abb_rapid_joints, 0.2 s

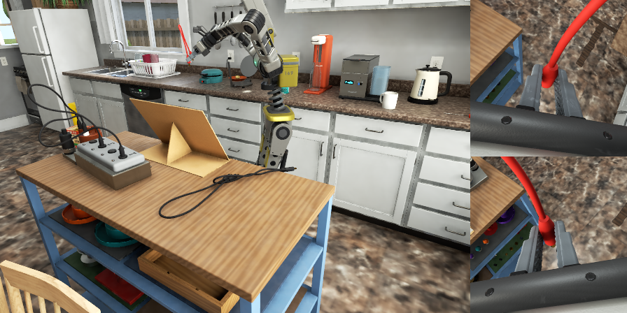R joints 140 44 -110 119 -99 61 67, 483 -113 1280, 77 19 -61, 24 -97 0, 17. L joints 155 37 -129 119 -91 48 69, 482 112 1279, 76 -19 -62, -24 -97 0, 17. Torso joints 480. Base. Camera 313 1836 1471, -3 -91 -41, -100 5 -3
T_ROB_R: MoveAbsJ [139.5,43.7,-110.0,118.8,-99.1,61.3,67.5], vmax, fine, tool0;
T_ROB_R: g_MoveTo 16.7;
T_ROB_L: MoveAbsJ [155.4,36.7,-128.7,118.7,-91.4,47.7,69.0], vmax, fine, tool0;
T_ROB_L: g_MoveTo 16.7;
Set_torso [479.8];
Set_base [0.0,0.0,0.0];

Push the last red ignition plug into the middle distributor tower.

T_ROB_R: MoveAbsJ [139.4,43.3,-109.9,118.5,-99.1,61.2,67.6], vmax, fine, tool0;
T_ROB_R: g_MoveTo 0.0;
T_ROB_L: MoveAbsJ [155.2,36.8,-128.8,118.6,-91.3,47.6,68.8], vmax, fine, tool0;
T_ROB_L: g_MoveTo 0.0;
Set_base [42.2,1.3,3.3];
